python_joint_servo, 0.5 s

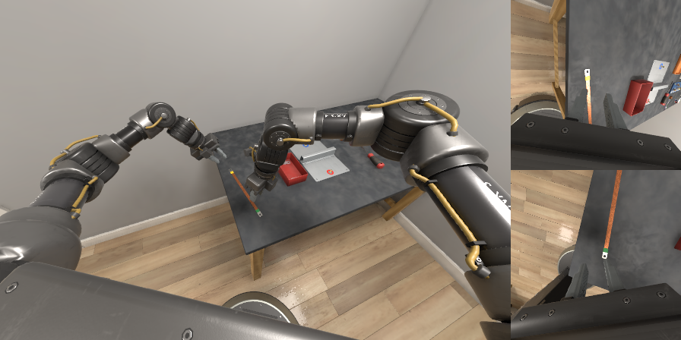R joints 96 -3 -100 91 -69 7 124, 463 73 134, -4 18 -98, 88 -46 -12, 30. L joints 65 42 -56 83 -74 -8 -34, 635 266 116, 31 -43 -85, 36 -77 52, 30. Torso joints 736. Base. Camera 128 15 631, 66 12 -74, 18 -98 0
right.servo_j([1.673, -0.051, -1.750, 1.591, -1.197, 0.122, 2.157])
right.gripper.move(0.030)
left.servo_j([1.135, 0.741, -0.977, 1.451, -1.285, -0.148, -0.587])
left.gripper.move(0.030)
torso.move(0.736)
base.move(0.000, 0.000, 0.000)

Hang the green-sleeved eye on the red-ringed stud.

right.servo_j([1.661, -0.148, -1.862, 1.504, -1.209, 0.122, 2.485])
left.servo_j([1.340, 0.563, -1.288, 1.216, -1.357, -0.138, -0.415])
torso.move(0.735)
